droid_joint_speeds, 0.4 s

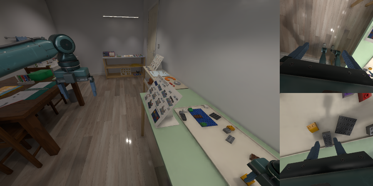R joints 92 129 -117 130 -108 71 99, 153 -480 68, 0 0 -100, -100 7 0, 46. L joints 108 31 -90 74 103 -103 44, 533 184 345, 0 0 -100, 0 -100 0, 110. Torso joints 400. Base. Camera 118 -16 572, 85 -16 -51, -19 -98 0

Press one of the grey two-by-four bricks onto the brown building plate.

[-0.02, 0.01, -0.16, 0.01, -0.13, -0.14, 0.05, 0.59, 0.00, 0.01, 0.00, 0.01, 0.00, 0.00, 0.00, 0.00, -0.001, 0.000, 0.000, 0.000]
